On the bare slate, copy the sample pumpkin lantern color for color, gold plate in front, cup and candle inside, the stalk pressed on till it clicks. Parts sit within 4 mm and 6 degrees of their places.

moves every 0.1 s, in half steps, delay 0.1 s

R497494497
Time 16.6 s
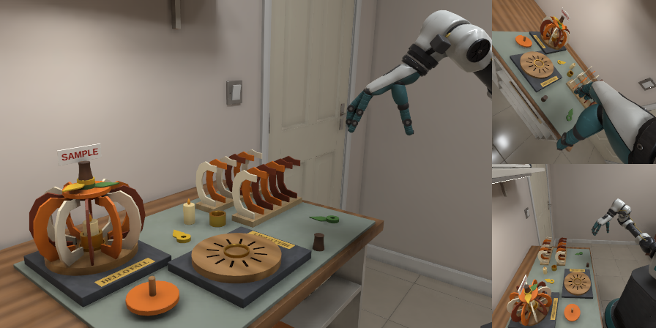C515 R572536458500600499405500530096t515488623i521606624m504606625r487607622l472604602e661532465

R497490495e499500502
R499482496e505484497
R501470496e516462491
R501458496e522440484
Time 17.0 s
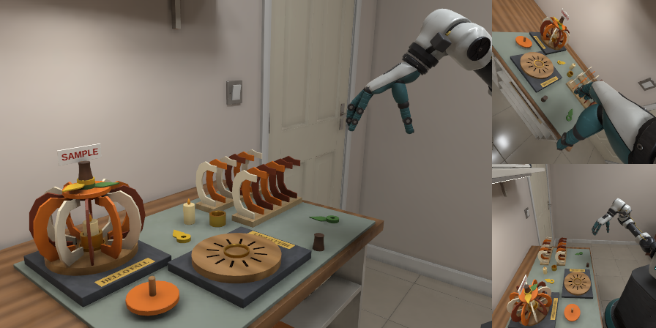C515 R572534458500600499405500530096t515488623i521606624m504606625r487607622l472604602e662531465

R500446494e531414477
R497436495501500503500e534392467
R496434494e536380457
R495440496e523402468
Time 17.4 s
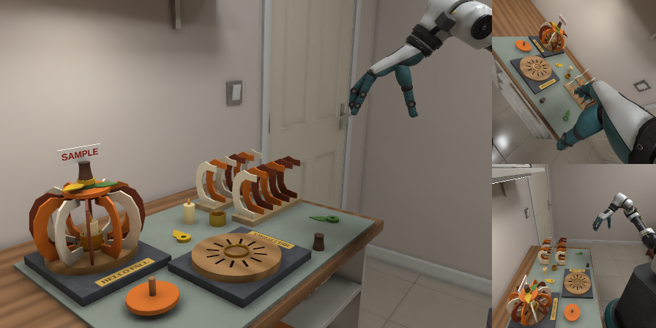C515 R573525457499600500405500530096t515488623i521606624m504606625r487607622l472604602e669513459

R497450497500500500500e510434489
R497452497e504450499
R496450499e505446497
R497448497e504440493
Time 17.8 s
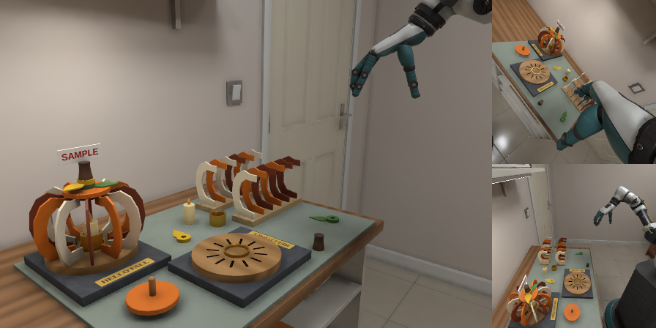C515 R573515457499600500405500530096t515488623i521606624m504606625r487607622l472604602e672495453

R495452496e503446499
R495450496e503446497
R495452496e502452501
R497454497e501458504
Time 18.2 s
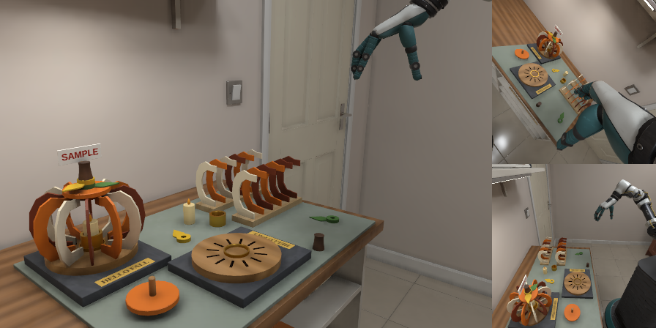C515 R573506457499600500405499530096t515488623i521606624m504606625r487607622l472604602e674482451

R496454499e501454503
R496454499e499454502
R495456496e499458504
R495456496e500460506
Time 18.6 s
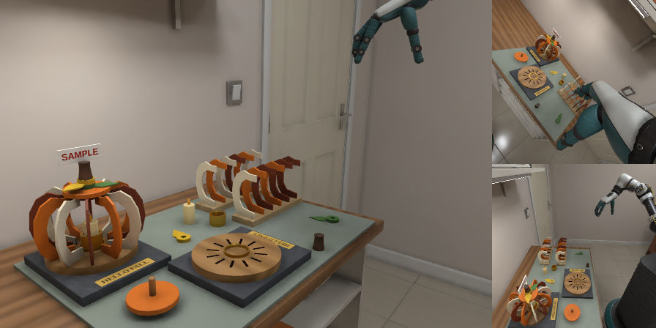C515 R573498457499600500405500530096t515488623i521606624m504606625r487607622l472604602e674471449

R495456496e499458504
R496456499e498460506
R497458497e499466508
R496460499e497468509
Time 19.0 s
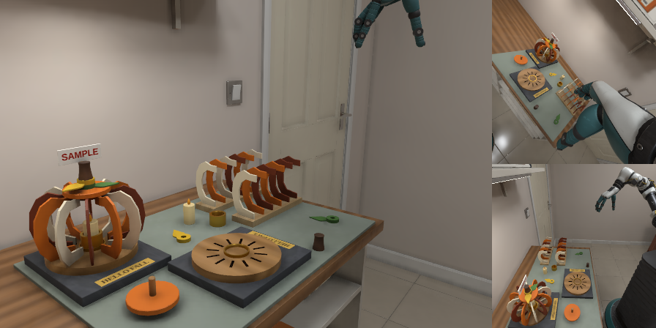C515 R572490457499600500405500530096t515488623i521606624m504606625r487607622l472604602e675461448

R495460496e497466508
R494458498e497464508
R495462496e497476516
R497472497501500498500e494496530
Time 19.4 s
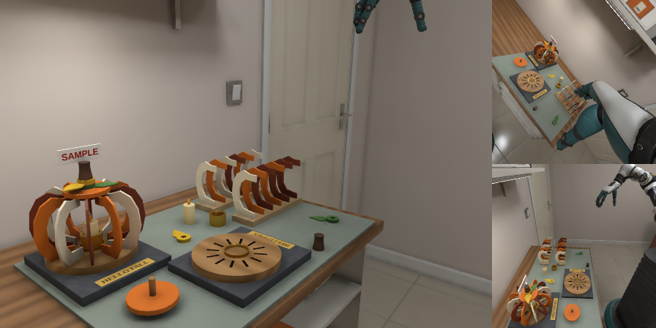C515 R572483458499600500405500530096t515488623i521606624m504606625r487607622l472604602e675453448

R497484497
hold
hold
hold
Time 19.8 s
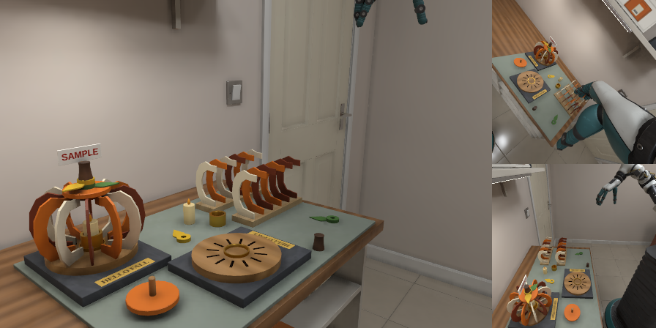C515 R572481458500600500405500530096t515488623i521606624m504606625r487607622l472604602e674451451

hold
hold
hold
R494496500
R492500506
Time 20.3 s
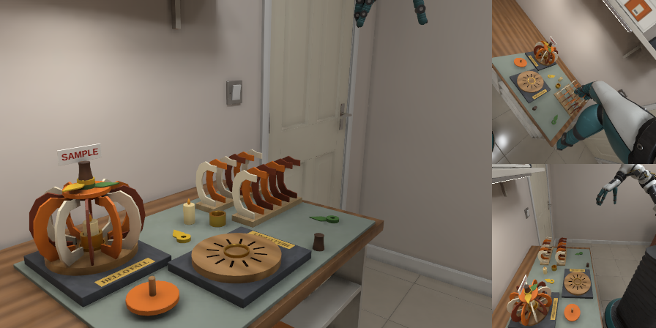C515 R572480457500600500405500530096t515488623i521606624m504606625r487607622l472604602e674451450

R487504515501502503500
R482508521
R475512530501504504500
R471518537503506503500
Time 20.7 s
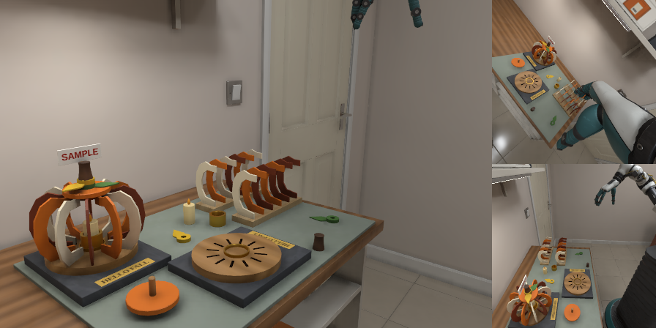C515 R571482460499600500405499531096t515488623i521606624m504606625r487607622l472604602e672455454

R466526544503508505500
R464532549503508505500
R463540553503510505500
R464548557503514505500
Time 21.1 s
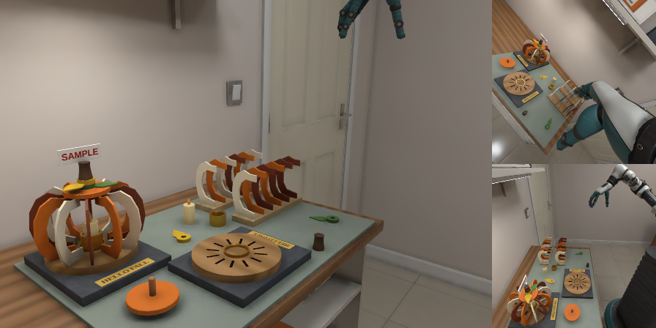C515 R565487469496600501406496535096t515488623i521606624m504606625r487607622l472604602e667465461

R463556559503516505500
R464566557501518504500
R466576558501522504500
R470584553499524502500e459614514
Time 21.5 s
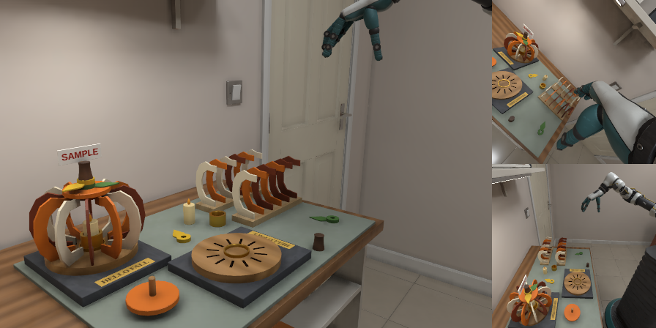C515 R559498481493600502411493544096t515488623i521606624m504606625r487607622l472604602e660482467

R475590551499524502500e459606503
R481594544498524499500e463604496
R485600537498526499500
R492600531499526497500
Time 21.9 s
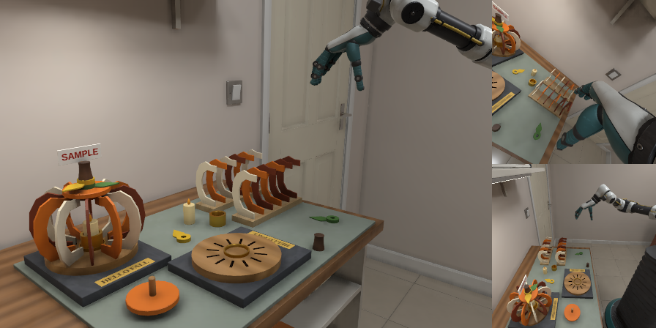C515 R554516491492600502419492558096t515488623i521606624m504606625r487607622l472604602e652503469

R497598522499526496500
R501594515497524495500
R504590508497522495500
R507582504498520493500
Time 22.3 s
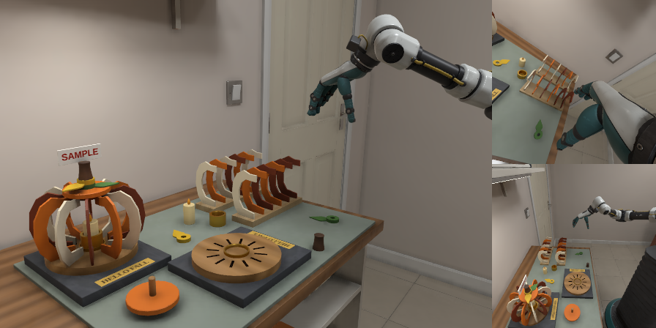C515 R554536497494600501430495571096t515488623i521606624m504606625r487607622l472604602e646522464

R507570498500518494500
R508556496500516494500
R508544496499512496500
R506532496499508497500
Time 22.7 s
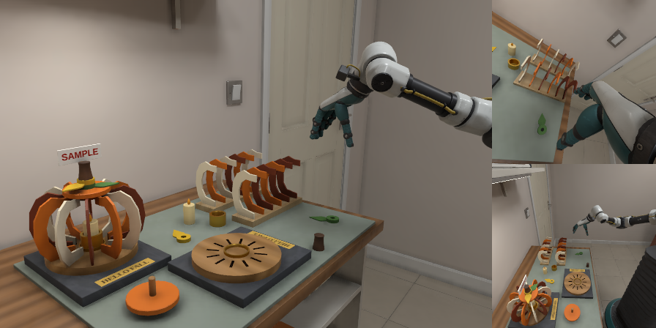C515 R555550497498600500439499579096t515488623i521606624m504606625r487607622l472604602e643535459

R504518495501504498500
hold
hold
R499496497500500500500
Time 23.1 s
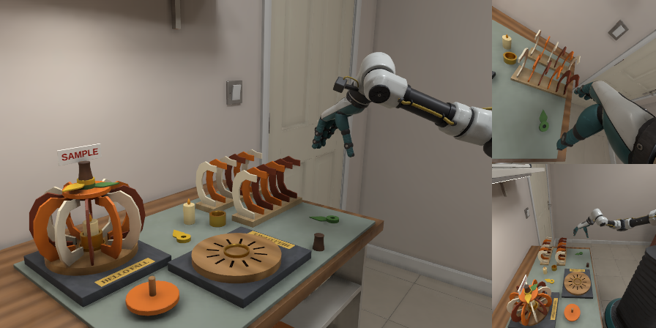C515 R556555497500600500442500582096t515488623i521606624m504606625r487607622l472604602e643538456

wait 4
R499494496
R499492496
hold
hold
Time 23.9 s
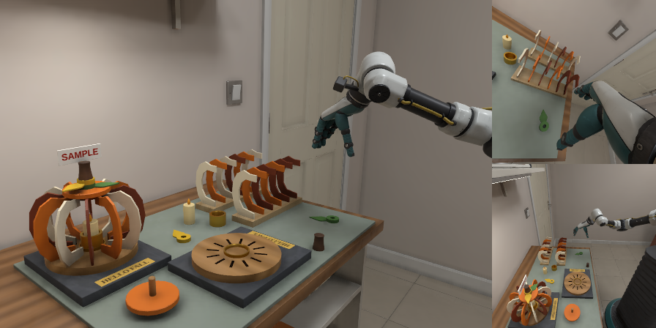C515 R556555497500600500442500582096t515488623i521606624m504606625r487607622l472604602e643538456

hold
Rm500499500
Ri498500500m500488501r500494501l500499500
Ri496500500m500457488r500467498l502482507
Ri495500500m501442464r502438474l505451500
Rm502455454r502444453l507437475
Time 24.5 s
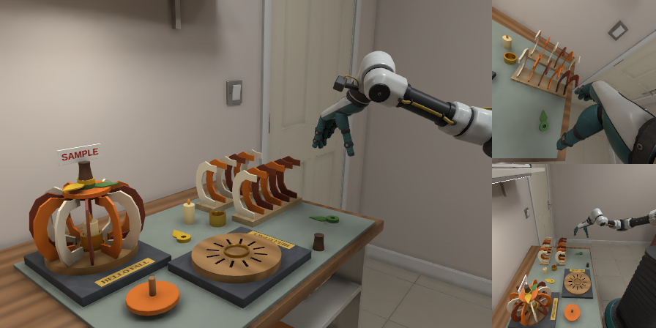C515 R556555497500600500442500582095t515488623i519606624m504590625r487597623l472600604e643538456

Ri498500500m502479464r503467451l505454453
Rm501495484r502492471l503482460
Rm501498493l500499479
Rm500499496l501500496
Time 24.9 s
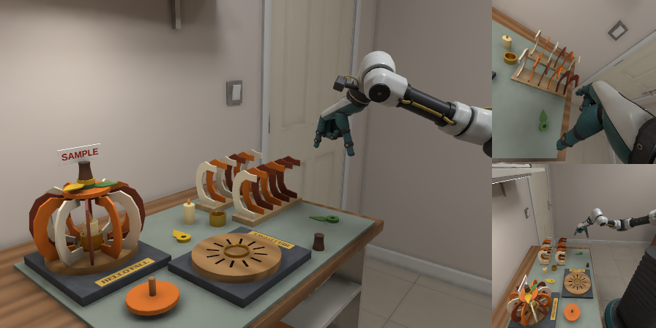C515 R556555497500600500442500582072t515488623i516605624m506544579r490540572l478538567e643538456

Rr500501496l501501496 B502502501
B508508504
Rm500500499r500500498l500500499 B518518509
Rr500500499l500500499 B528528514
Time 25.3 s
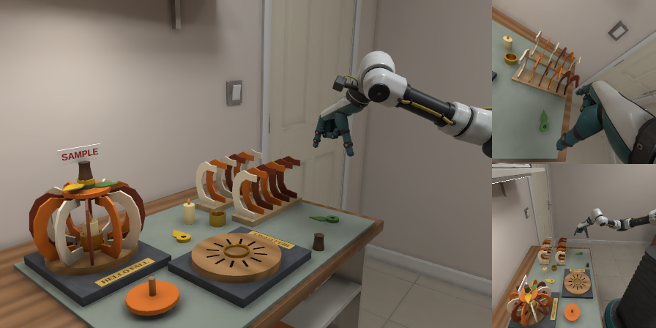C515 R555555496500600500442500581072t515488623i516605624m506543575r490540567l479539560e640538456

B537536519
Rl500501500 B542542522
B545545523
B544545523
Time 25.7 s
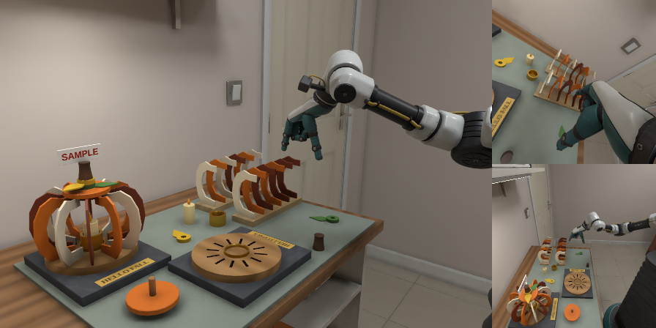C515 R529555482500600500438500578072t515488623i516605624m506543574r490540566l479539559e616539446

B541541521
B534535518
B528528514
B519518510
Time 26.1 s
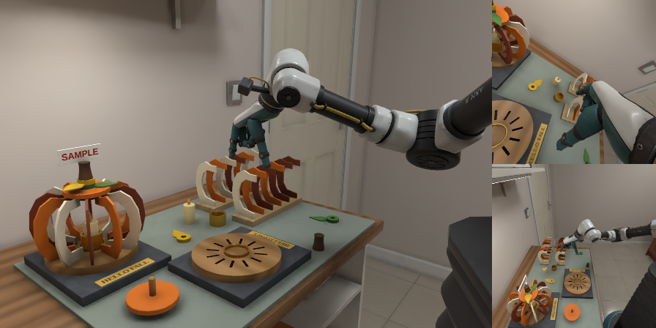C515 R499555464500600500433500574072t515488623i516605624m506543574r490540566l479539560e591537435

hold
hold
hold
hold
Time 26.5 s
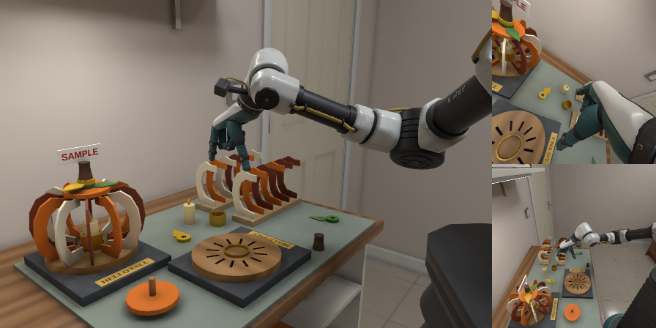C515 R491555460500600500432500573072t515488623i516605624m506543574r490540566l479539560e584536432

hold
hold
hold
hold
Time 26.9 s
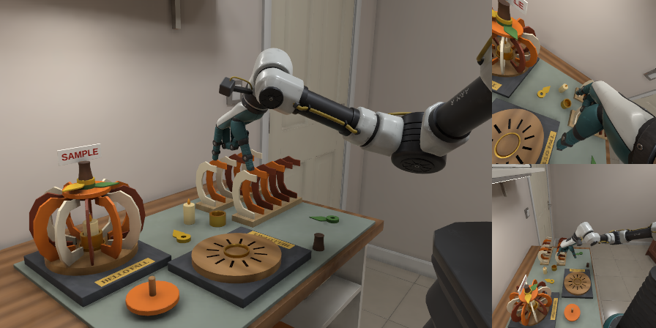C515 R492555460500600500432500573072t515488623i516605624m506543574r490540566l479539560e583538431

hold
hold
hold
R498500499t500505501i500495501
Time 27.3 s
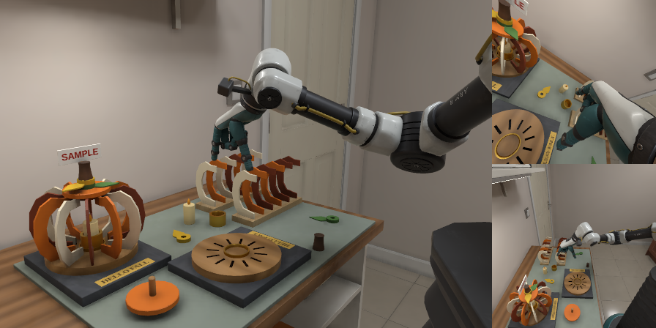C515 R492555460500600500432500573072t515488623i516605624m506543574r490540566l479539560e583538431

R496506505503500499500t500512501i500489501
R494516513503500497500t500512501i500487501
R490526522504500495500t500513500i500487500
R487538532506500496500t500512500i500488500
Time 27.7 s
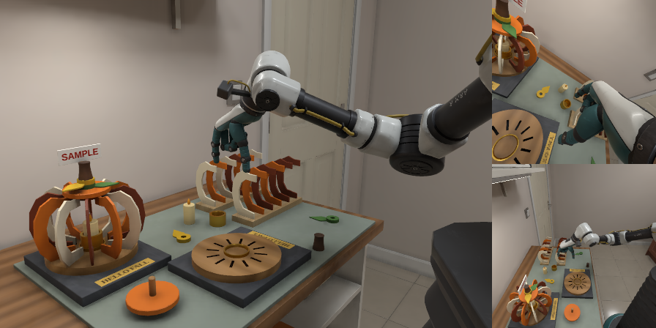C515 R491557461501600501432500573056t515498624i516595625m506543574r490540566l479539560e581540430

R484550541506500494500t500506501i500493501r500500499l500500499
R481560551509500492500t501519499i501481499m500500497r500500498l500500498
R476568558512500489500t500505500i500495500m500500499r500500499l500499500
R474574559512502489500t501516498i501485498m500500498r500501498l500500499
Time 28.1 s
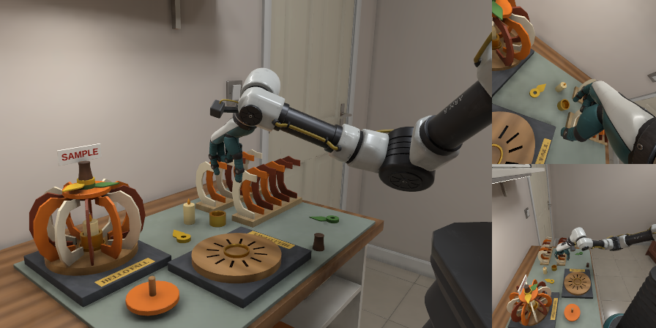C515 R489566470505600504432500573038t515510625i516582626m506543574r490540566l479539559e575545424

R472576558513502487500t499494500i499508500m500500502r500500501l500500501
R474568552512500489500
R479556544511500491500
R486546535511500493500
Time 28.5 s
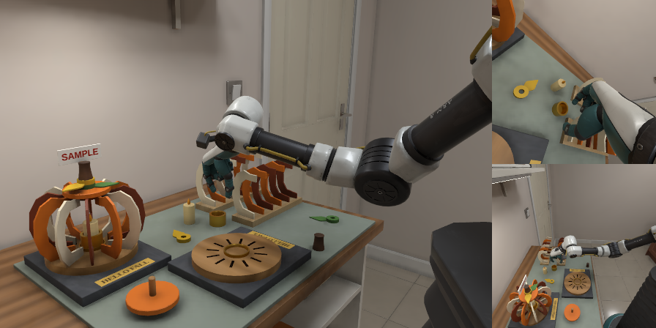C515 R484581481513599511432501573031t515515624i516579625m506543574r490540565l478539559e561549417

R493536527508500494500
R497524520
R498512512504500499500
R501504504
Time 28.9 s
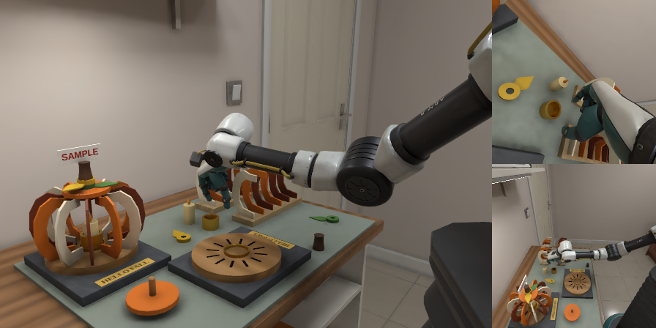C515 R481589488518597515432501573037t515511624i515582625m506544574r490540566l478539560e554547414

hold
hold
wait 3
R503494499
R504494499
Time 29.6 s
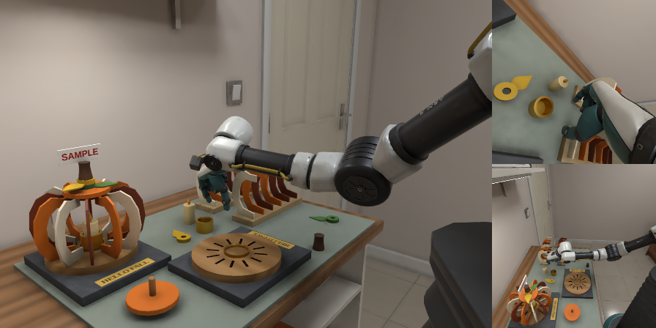C515 R481590489517597517432500573037t515511624i515582625m506543574r490540566l478539560e553547414

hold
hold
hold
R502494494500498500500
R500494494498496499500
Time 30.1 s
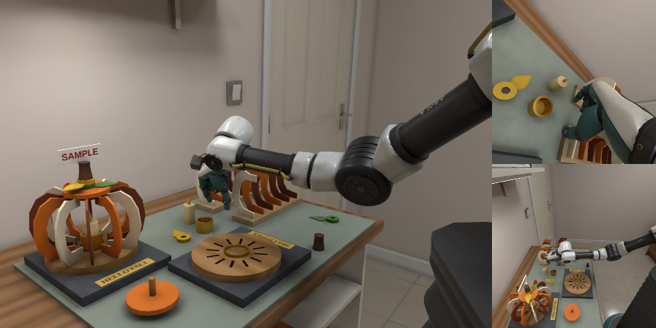C515 R482590489517597517432500573037t515511624i515582625m506543574r490540566l478539560e554547414

R501492492497492501500
R499490489494488504500
R501488484494482506500
R501488479492478506500
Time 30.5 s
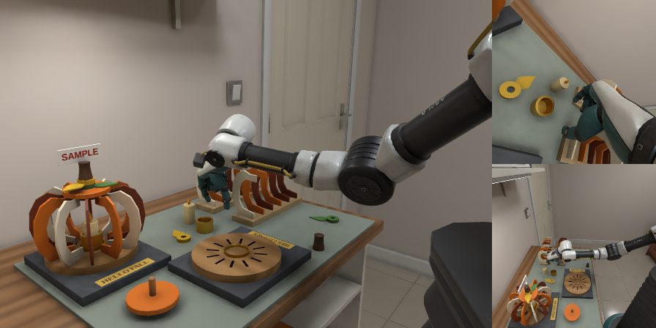C515 R481589487515598515428500569037t515511624i515582625m506543574r490540566l478539560e555547415

R500486475489472507500
R499484472487470508500
R494486468487466508500
R487492468487466508500
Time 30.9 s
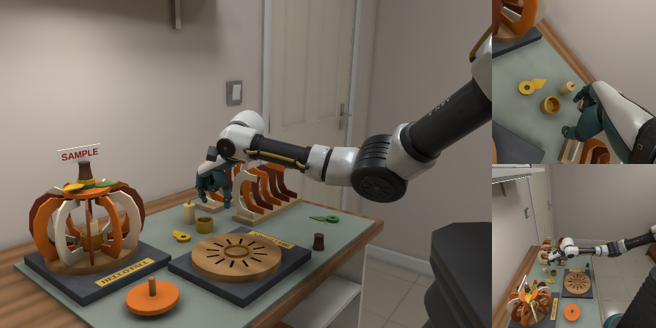C515 R480587483508599510416501555037t515511624i515582625m506543574r490540566l478539560e562547418

R484498473487470506500
R482504479487474506500
R483508488490480505500
R485510493492484504500
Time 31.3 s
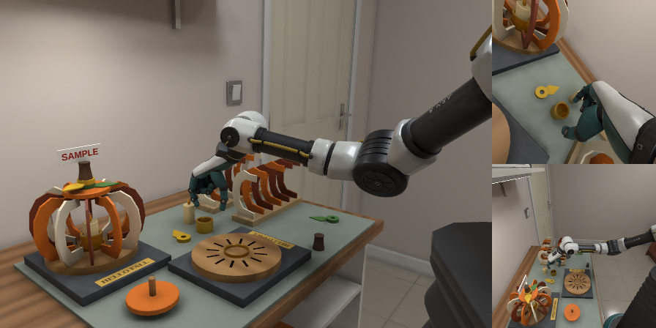C515 R477588478502600503407501537037t515511624i515582625m506543574r490540566l478539560e563545421

R489506496495490503500
R493504496497494503500
hold
hold
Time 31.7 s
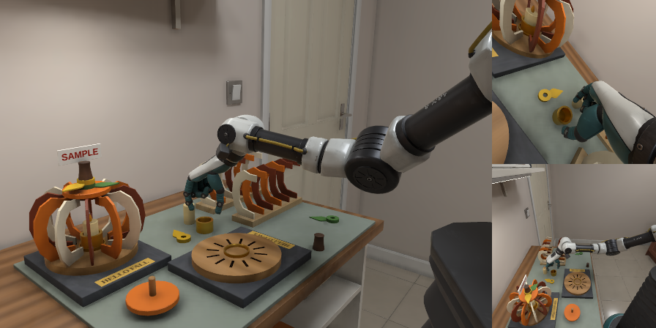C515 R474590478500600500405500531037t515511624i515582625m506543574r490540566l478539560e560544421

hold
R503508499500498500500
R501520498
R501532496
R501534496
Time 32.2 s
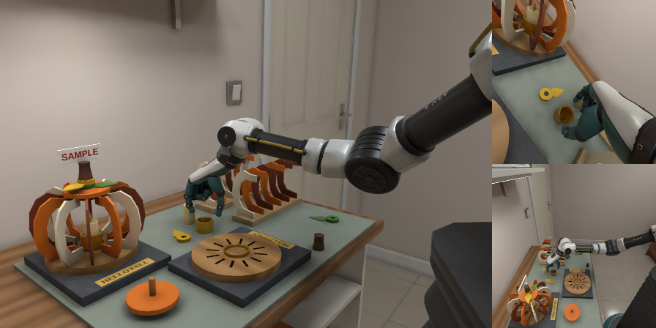C515 R474592478500600500405500530037t515511624i515582625m506543574r490540566l478539560e559544420

R503528499
R503518499
R501506496
hold
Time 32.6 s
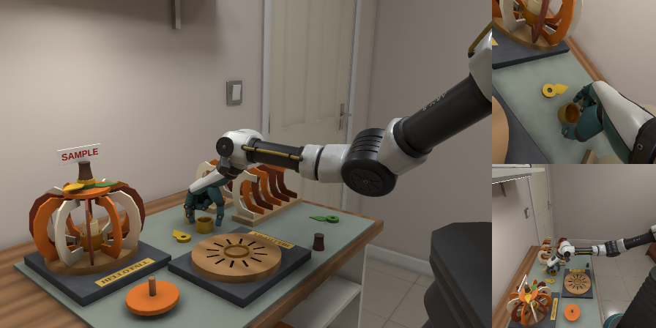C515 R474598478500600500405500530037t515511624i515582625m506543574r490540566l478539560e557544419

hold
R503496497t500506500i500495500
hold
Ri500495500
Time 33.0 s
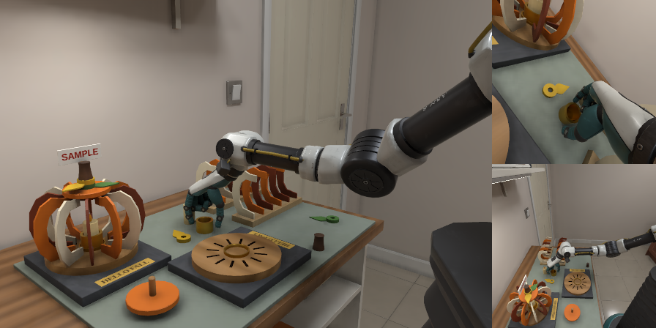C515 R474599478500600500405500530036t515512624i515582625m506543574r490540566l478539560e557545419

Rt500504500i500495500
Rt500503500i500496500
Rt500503500i500496500
Rt500504500i500499500
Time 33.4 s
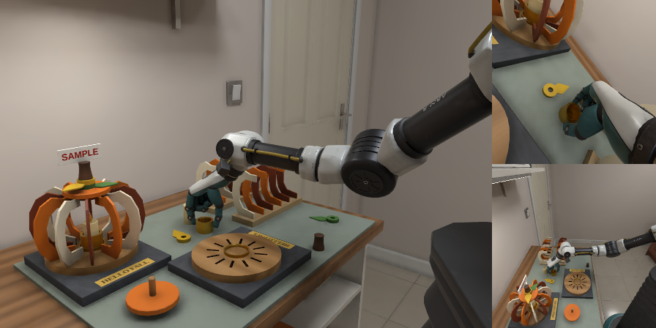C515 R474599478500600500405500530027t515518624i515575625m506543574r490540566l478539560e557545419

Rt500503500i500497500
Rt501507499i501493499m500500498r500501498l501500498
Rt501510498i501488498m500500497r500500497
Rt501510498m500500497l501500497
R503490499t501512498i501488498m500500497r500500497
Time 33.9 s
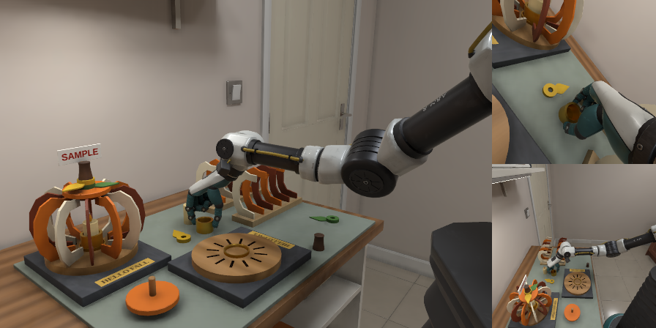C515 R474599478500600500405500530024t515520624i515574625m506544573r490541564l479539558e557545419

R503482497t500512498m500500497r500500497l501500497
R502466494m500500497
R503456491m500500497r500500497l500500498
R508452475m500500497l500500498
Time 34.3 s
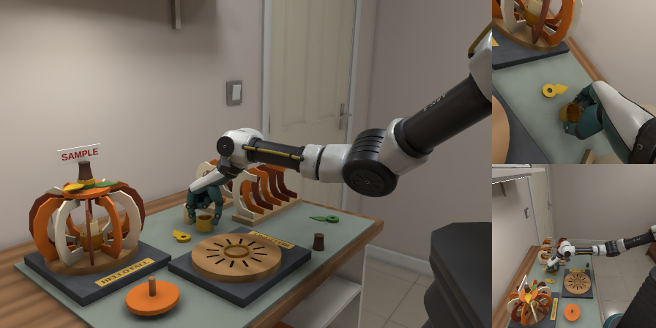C515 R474596477500600500405500530024t515520624i515573625m506544569r491540561l480539555e558545419

R517454455
R527458431m500500497r499501498l500501498
R535462415
R541468402
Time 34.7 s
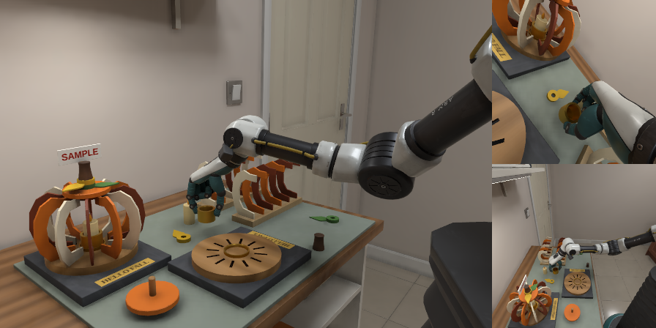C515 R477588470500600500405500530024t515520624i515573625m506544566r491540559l479540553e568547421

R545474397m500501498r500501499l500501499
R548482396
R551490399
R549500411r500501499l500501499
